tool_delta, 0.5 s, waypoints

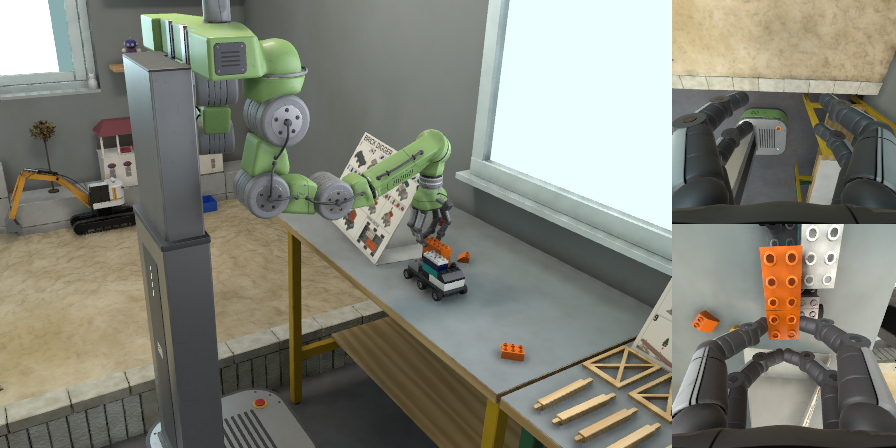R 257 690 1493, 2 100 0, -88 2 -47, 24, tips 18 -20 146, 18 20 146, -18 4 141, -18 -6 141. L -491 594 2124, 0 100 0, 86 0 51, 72, tips 18 44 147, 18 -44 146, -18 -43 147, -18 43 147. Base. Camera 798, 1 40 92, 100 -2 0

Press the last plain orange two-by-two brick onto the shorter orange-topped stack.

R499500500499499500502t500499500i500501500m500502500r500499500 L499501500500500500499t500500500i500500500m500500500r500500500
